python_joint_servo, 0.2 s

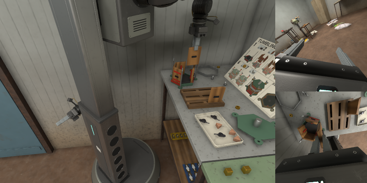R joints 102 32 -113 123 -71 0 36, 435 -221 1111, 0 0 -100, -60 -80 0, 11. L joints -4 -4 137 16 58 39 -159, -285 220 747, -99 -1 -14, 8 77 -63, 110. Torso joints 930. Base. Camera -393 -610 1422, 56 60 -57, 71 -71 -5
right.servo_j([1.779, 0.567, -1.970, 2.149, -1.241, -0.005, 0.624])
right.gripper.move(0.011)
left.servo_j([-0.073, -0.067, 2.394, 0.285, 1.018, 0.683, -2.779])
left.gripper.move(0.110)
torso.move(0.930)
base.move(0.000, 0.000, 0.000)

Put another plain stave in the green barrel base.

right.servo_j([1.675, 0.524, -1.989, 2.106, -1.208, -0.102, 0.623])
right.gripper.move(0.000)
left.servo_j([-0.073, -0.068, 2.388, 0.285, 1.023, 0.678, -2.772])
